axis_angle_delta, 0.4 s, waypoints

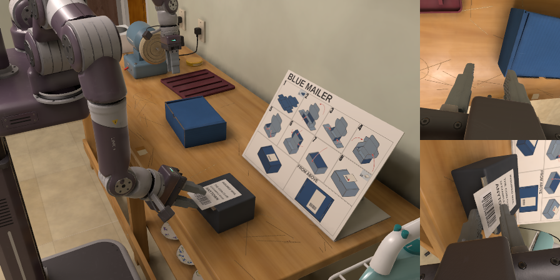R 285 -465 89, 82 5 -57, 57 2 82, 29. L 499 149 163, -1 -20 -98, -11 -97 20, 44. Base. Camera -54 -1175 724, 40 76 -52, 88 -47 0

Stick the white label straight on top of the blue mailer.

right position: 0.3 0.0 0.6; rotation: 0.06 0.85 -0.52 0.1; gripper: 1.2
left position: 0.0 0.0 0.0
base: 0.0 0.0 0.0
